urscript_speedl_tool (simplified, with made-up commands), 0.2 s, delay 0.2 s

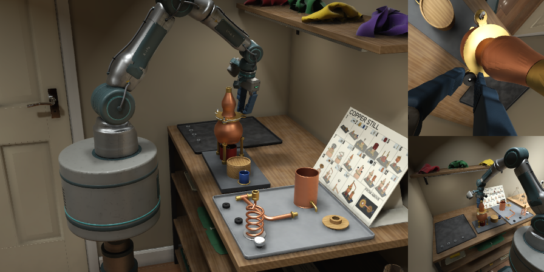R 144 594 1848, -12 98 16, -59 -20 78, 24. Base. Camera 825, -1 36 93, 100 2 0

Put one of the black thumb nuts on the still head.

speedl(in_tool([-0.004, -0.001, 0.001, 0.00, -0.01, 0.06]), a=5)
rq_move(145)
set_base([0.000, 0.000, 0.00])
